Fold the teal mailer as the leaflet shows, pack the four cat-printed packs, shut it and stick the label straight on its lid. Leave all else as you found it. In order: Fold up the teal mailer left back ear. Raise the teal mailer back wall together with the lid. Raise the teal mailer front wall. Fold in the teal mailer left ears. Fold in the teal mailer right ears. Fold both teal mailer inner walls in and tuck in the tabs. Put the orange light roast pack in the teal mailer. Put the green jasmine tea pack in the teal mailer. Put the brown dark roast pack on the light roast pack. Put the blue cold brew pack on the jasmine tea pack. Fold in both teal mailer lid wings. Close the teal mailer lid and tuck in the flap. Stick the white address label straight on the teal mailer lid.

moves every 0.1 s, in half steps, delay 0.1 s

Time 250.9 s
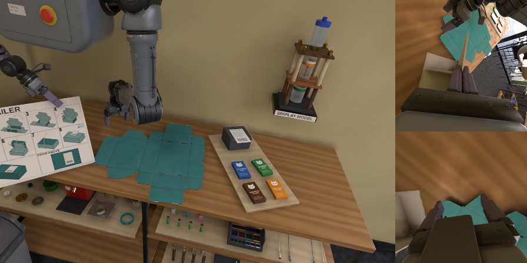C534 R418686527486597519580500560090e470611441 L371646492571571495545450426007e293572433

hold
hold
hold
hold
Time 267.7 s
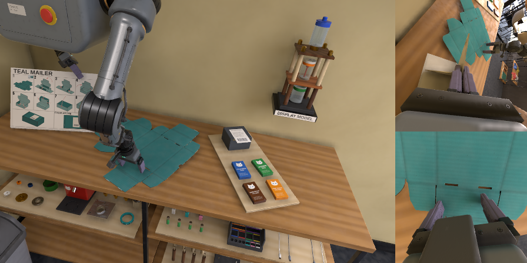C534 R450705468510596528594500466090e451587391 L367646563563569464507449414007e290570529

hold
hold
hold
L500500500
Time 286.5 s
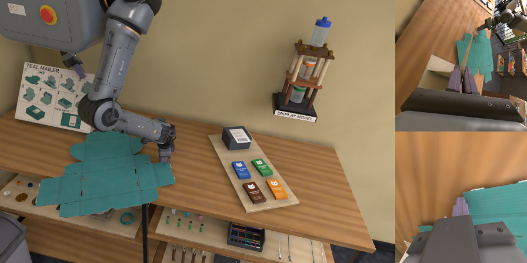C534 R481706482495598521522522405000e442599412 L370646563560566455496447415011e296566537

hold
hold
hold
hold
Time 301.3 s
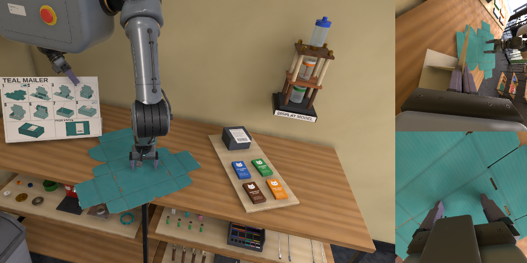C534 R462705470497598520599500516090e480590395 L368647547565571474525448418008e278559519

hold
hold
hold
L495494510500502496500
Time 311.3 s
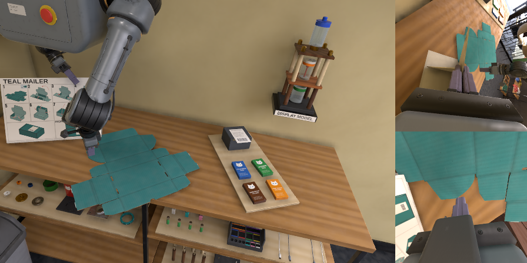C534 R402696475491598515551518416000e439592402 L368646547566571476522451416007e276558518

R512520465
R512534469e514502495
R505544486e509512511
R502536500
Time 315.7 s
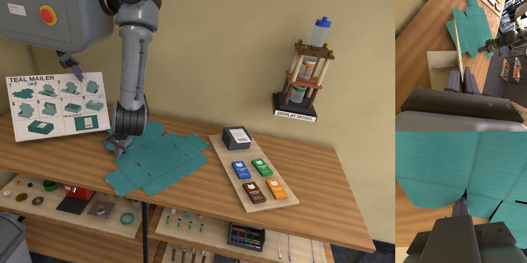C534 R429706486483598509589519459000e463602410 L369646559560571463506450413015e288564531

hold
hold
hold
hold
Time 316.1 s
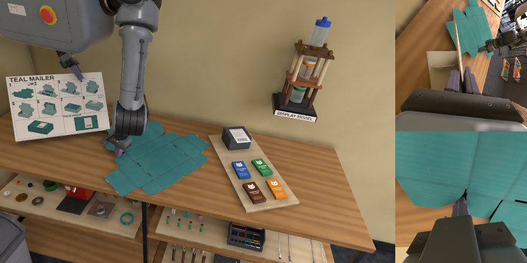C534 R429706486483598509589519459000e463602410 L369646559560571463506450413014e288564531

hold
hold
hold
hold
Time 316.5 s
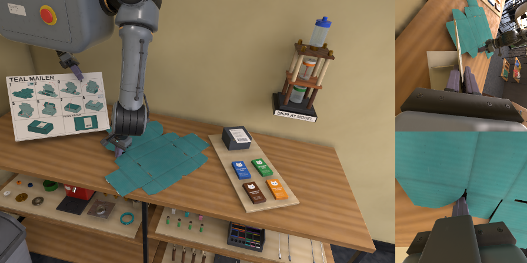C534 R429706486483598509589519459000e463602410 L369646559560571463506450413014e288564531

hold
hold
hold
hold
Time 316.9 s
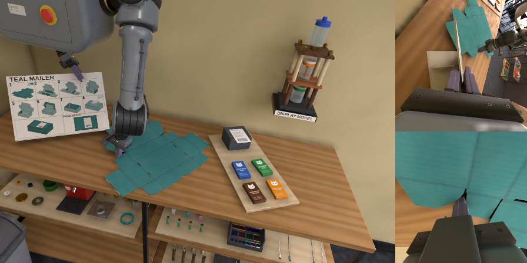C534 R429706486483598509589519459000e463602410 L369646559560571463506450413014e288564531

hold
hold
hold
hold
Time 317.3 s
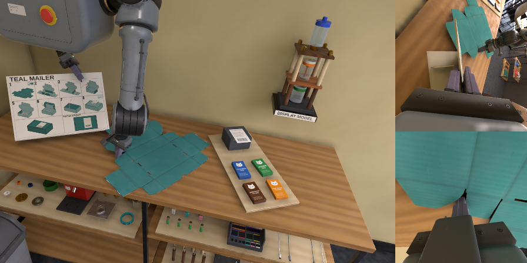C534 R429706486483598509589519459000e463602410 L369646559560571463506450413014e288564531

hold
hold
hold
hold
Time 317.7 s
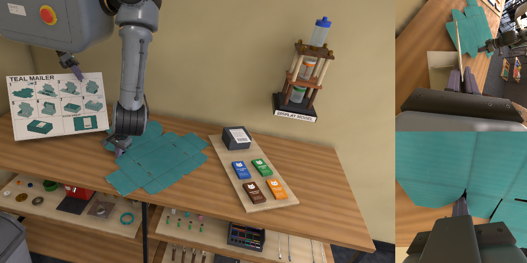C534 R429706486483598508589519459000e463602410 L369646559560571463506450413014e288564531

hold
hold
hold
hold
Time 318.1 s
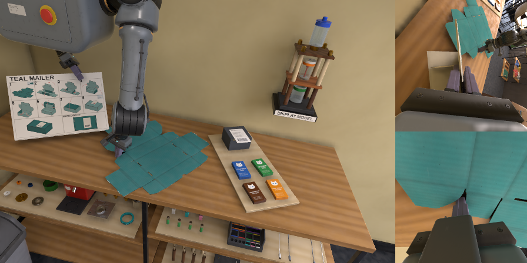C534 R429706486483598509589519459000e463602410 L369646559560571463506450413014e288564531

hold
hold
hold
hold
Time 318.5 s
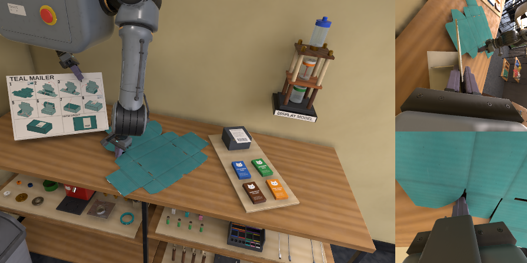C534 R429706486483598508589519459000e463602410 L369646559560571463506450413014e288564531

hold
hold
hold
hold
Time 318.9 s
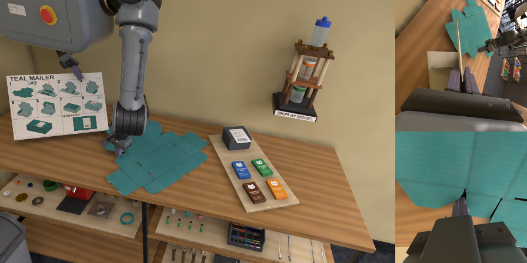C534 R429706486483598509589519459000e463602410 L369646559560571463506450413013e288564531

hold
hold
hold
hold
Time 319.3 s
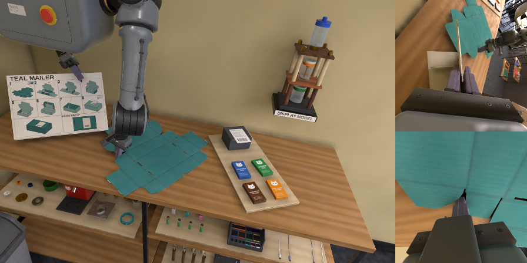C534 R429706486483598508589519459000e463602410 L369646559560571463506450413013e288564531

hold
hold
hold
hold
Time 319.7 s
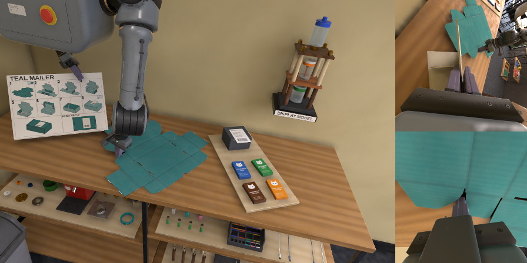C534 R429706486483598508589519459000e463602410 L369646559560571463506450413013e288564531

hold
hold
hold
hold
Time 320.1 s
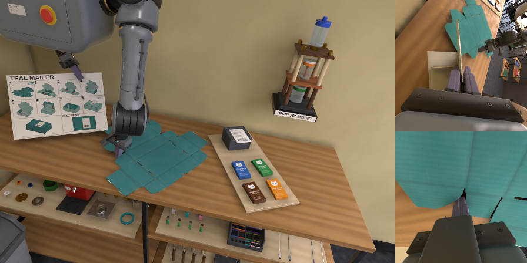C534 R429706486483598509589519459000e463602410 L369646559560571463506450413013e288564531

hold
hold
hold
hold
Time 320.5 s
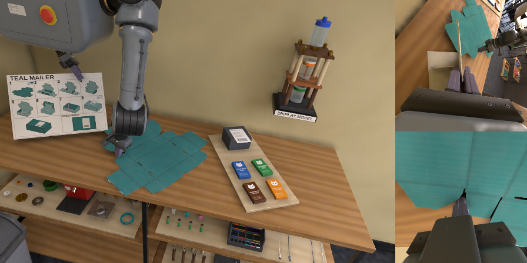C534 R429706486483598508589519459000e463602410 L369646559560571463506450413013e288564531

hold
hold
hold
hold
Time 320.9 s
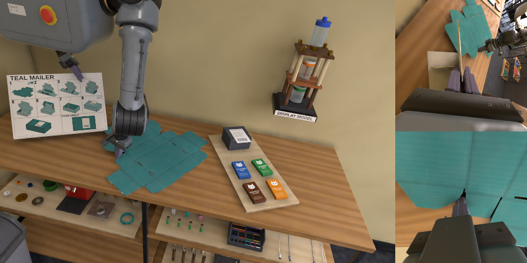C534 R429706486483598508589519459000e463602410 L369647559560571463506450413013e288564531

hold
hold
hold
hold
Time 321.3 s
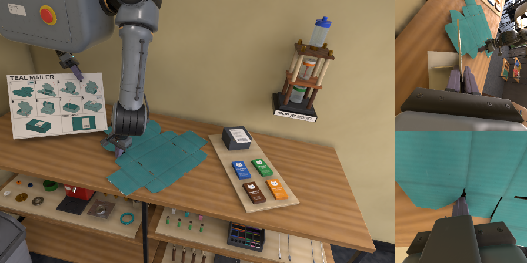C534 R429706486484598508589519459000e463602410 L369647559560571463506450413013e288564531

hold
hold
hold
hold
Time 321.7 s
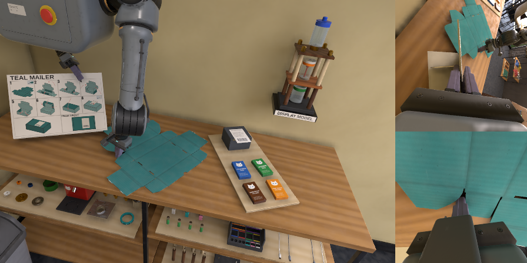C534 R429706486484598508589519459000e463602410 L369647559560571463506450413013e288564530

hold
hold
hold
hold
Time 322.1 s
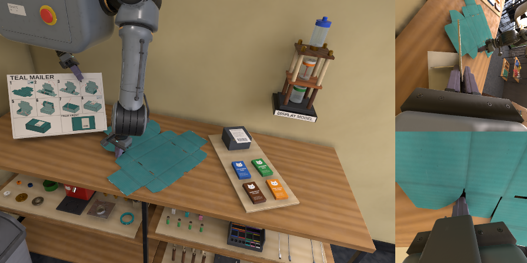C534 R429706486484598508589519459000e463602410 L369647559560571463506450413013e288564530

hold
hold
hold
hold
hold
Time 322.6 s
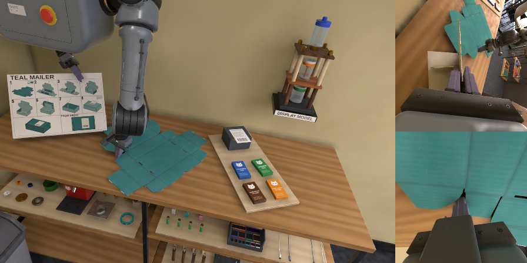C534 R429706486484598508589519459000e463602410 L369647559560571463506450413012e288564530

hold
hold
hold
hold
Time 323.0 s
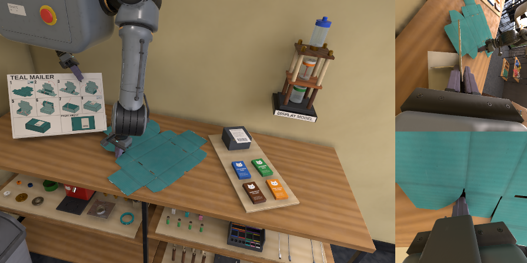C534 R429706486484598508589519459000e463602410 L369647559560571463506450414012e288564531

hold
hold
hold
hold
hold
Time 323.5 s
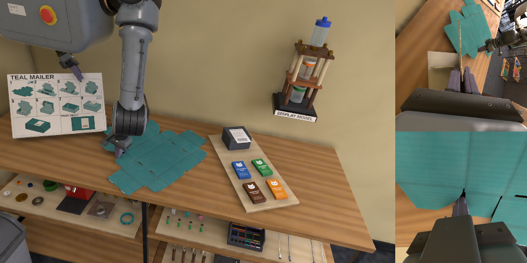C534 R429706486484598508589518459000e463602410 L369647559560571463506450414012e288564531

hold
hold
hold
hold
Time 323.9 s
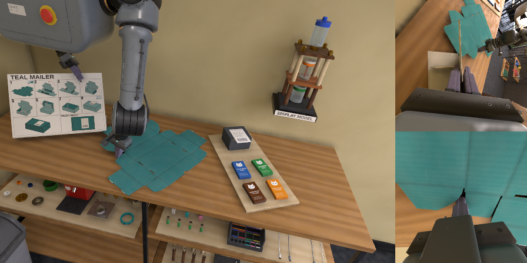C534 R429706486484598508589518459000e463602410 L369647559560571463506450414012e288564531

hold
hold
hold
hold
hold
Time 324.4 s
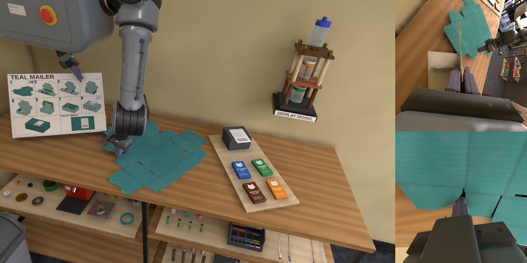C534 R429706486484598508589518459000e463602410 L369647559560571463506450414012e288564531

hold
hold
hold
hold
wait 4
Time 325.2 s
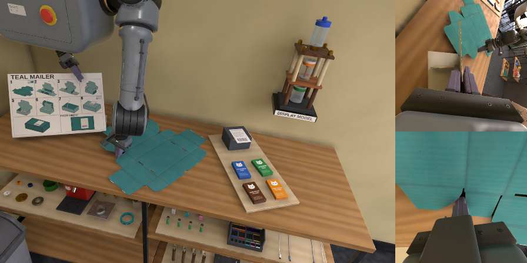C534 R429706486484598509589518459000e463602410 L369647559560571463506450414012e288564531

hold
hold
hold
hold
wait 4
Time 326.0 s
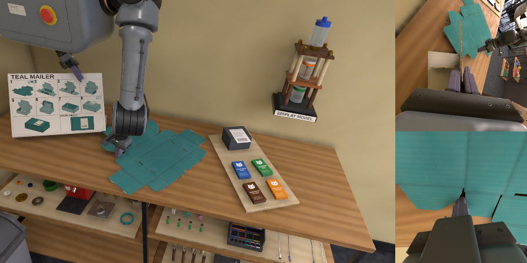C534 R429706486484598509589518459000e463602410 L369647558560571463506450414012e288564531

hold
hold
hold
hold
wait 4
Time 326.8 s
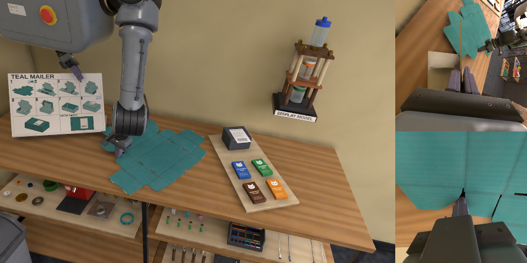C534 R429706486484598509589518459000e463602410 L369647558560571463506450414012e288564531

hold
hold
hold
hold
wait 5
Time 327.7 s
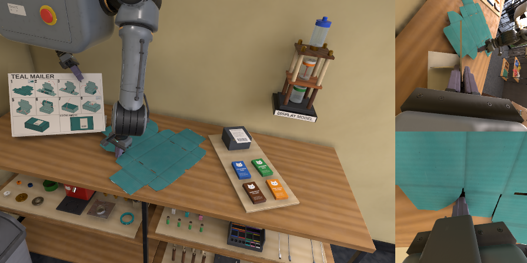C534 R429706486484598509589518459000e463602410 L369647558560571463506450414011e288564531

hold
hold
hold
hold
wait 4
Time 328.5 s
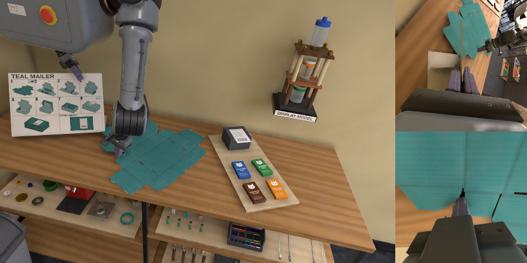C534 R429706486484598509589518459000e463602410 L369647558560571463505450414011e288564531

hold
hold
hold
hold
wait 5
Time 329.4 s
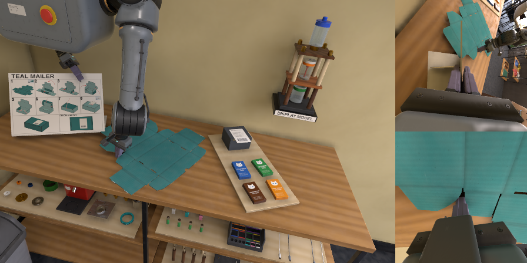C534 R429706486484598509589518459000e463602410 L369647558560571463505450414011e288564531

hold
hold
hold
hold
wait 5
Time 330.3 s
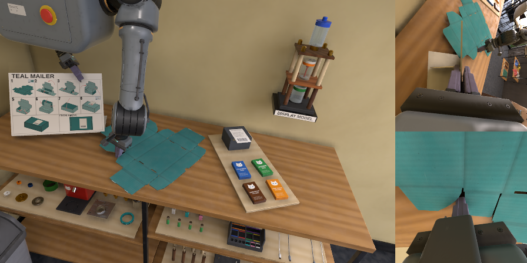C534 R429706486484598509589518459000e463602410 L369647558560571463505450414011e288564531

hold
hold
hold
hold
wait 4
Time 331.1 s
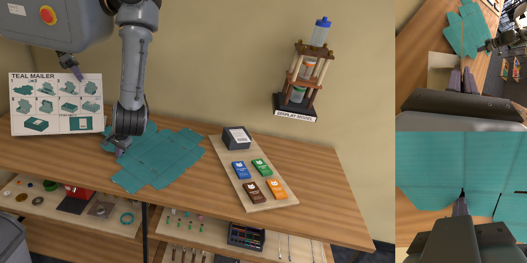C534 R429706486484598509589518459000e463602410 L369647558560571462505450414011e288564531

hold
hold
hold
hold
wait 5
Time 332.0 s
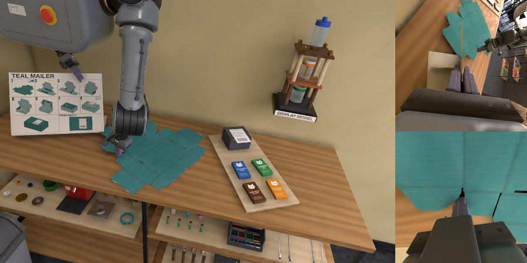C534 R429706486484598509589518459000e463602410 L369647558560571462505450414011e288564531

hold
hold
hold
hold
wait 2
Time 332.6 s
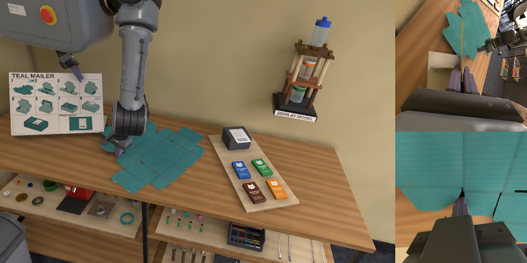C534 R429706486484598509589518459000e463602410 L369647558560571462505450414011e288564531

hold
hold
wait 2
R504502492498496498500 L500510494504506498500
R504502494498494498500 L503510488504508498500
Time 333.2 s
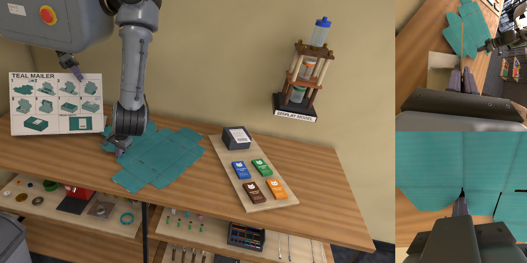C534 R429706486484598509589518459000e463602410 L369647558560571462505450414011e288564531

R502502496498492500500 L505510484502510498500
R502502496498490500500 L505508480502512498500
R500502498500488498500 L507508476502516500500
R500502502500488498500 L507508476500516500500
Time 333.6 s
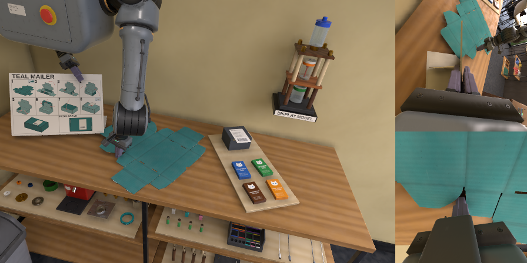C534 R429706486483598507591518464000e464602411 L370647556559571462503451413011e288564530

R498502504500488500500 L507506476498518498500
R498502506500488500500 L505504474498518498500
R498502508500488500500 L508504470496518498500
R496502508502490500500 L508502470494518498500
